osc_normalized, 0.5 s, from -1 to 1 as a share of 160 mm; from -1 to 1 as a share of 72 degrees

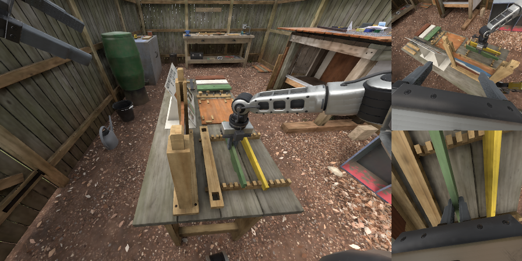R 468 -247 88, 0 0 -100, -13 -99 0, 11. L 460 141 484, 43 -66 -62, -90 -28 -33, 110. Base. Head -11 41. Camera 123 -17 517, 74 -15 -66, -20 -98 0

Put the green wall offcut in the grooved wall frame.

[-0.012, 0.023, 0.595, 0.002, 0.001, 0.282, 0.99, 0.000, 0.000, 0.000, 0.000, 0.000, 0.000, -1.00, 0.000, 0.000, 0.000, 0.000, 0.000]
